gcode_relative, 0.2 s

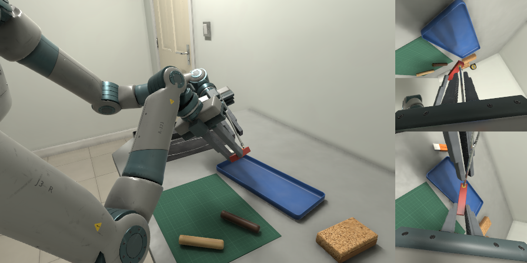R 599 33 130, 61 -10 -79, 63 -55 55, 21. L 646 113 150, 10 -89 -44, 96 -3 28, 15. Camera 320 -512 476, 29 86 -41, 94 -34 -6

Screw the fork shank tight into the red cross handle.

T1 G91 G1 X-0.3 Y-0.1 Z0.2 A0.0 B0.0 C0.0 S0.0
T2 G91 G1 X-1.1 Y-0.5 Z0.4 A-2.1 B6.2 C8.1 S0.0
